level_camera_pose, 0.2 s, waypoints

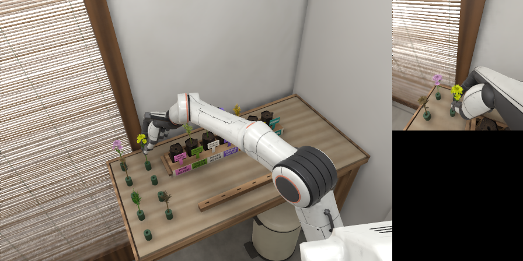R -246 803 775, -43 87 -23, -40 5 92, 0, tips 21 56 176, 23 75 178, 9 62 91, -14 59 81, -31 59 73. Base. Camera 918, -5 68 73, 100 8 0
R438701444457587477460505592000t500500500i500500500m500500500r500500500l500500500 B500500500

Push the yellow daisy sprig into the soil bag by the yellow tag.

R441678444458588477460505591000t501507498i501494498m500502498r499502498l500500499
